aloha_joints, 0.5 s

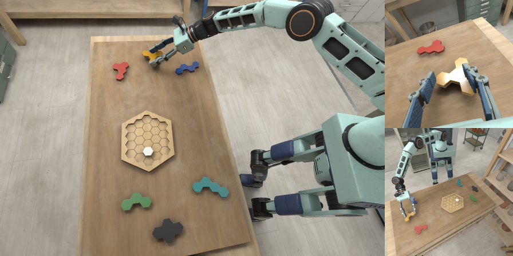R joints 44 78 7 50 68 40 73, 748 -382 65, 79 18 -59, 21 -98 -1, 65. Torso joints 399. Base. Camera 584 288 719, -5 -47 -88, -99 -11 12
[0.765, 1.363, 0.117, 0.865, 1.185, 0.692, 1.277, 0.47, 0.399, 0.000, 0.000, 0.000]

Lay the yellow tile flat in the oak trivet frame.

[0.764, 1.319, 0.111, 0.894, 1.177, 0.700, 1.297, 0.40, 0.399, 0.000, 0.000, 0.000]
